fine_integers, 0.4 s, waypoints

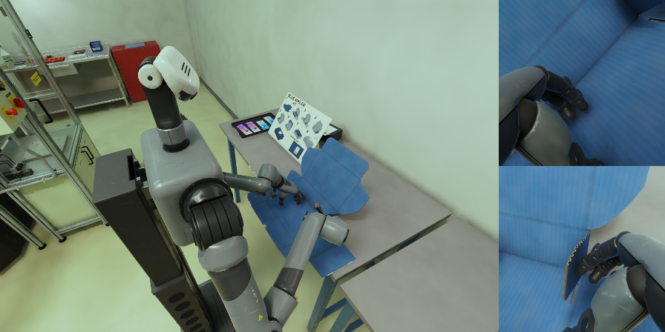R 481 -145 953, -16 54 -82, 98 -2 -20, 69, tips 17 3 124, 27 89 125, 6 90 125, -16 90 121. L 470 56 899, 0 0 -100, -96 27 0, 60, tips 17 -9 123, 27 -85 124, 6 -85 124, -16 -85 121. Base. Camera 23 -527 1737, 30 70 -64, 90 -43 -5
48103,-14513,95338,-18982,-17500,-3597,6947,1673,336,12367,2737,8869,12534,560,8998,12465,-1646,9022,12150,46959,5567,89860,-18986,25005,-17,5973,1659,-898,12344,2708,-8532,12415,560,-8510,12422,-1601,-8513,12101,0,0,0

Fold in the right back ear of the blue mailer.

49761,-11608,95688,-19327,-19154,-341,6922,1667,349,12368,2763,8828,12472,560,8980,12463,-1630,9040,12149,46778,5540,88765,-19069,24993,79,6180,1936,-841,12353,2697,-8540,12411,560,-8952,12553,-1576,-8536,12101,0,0,-2
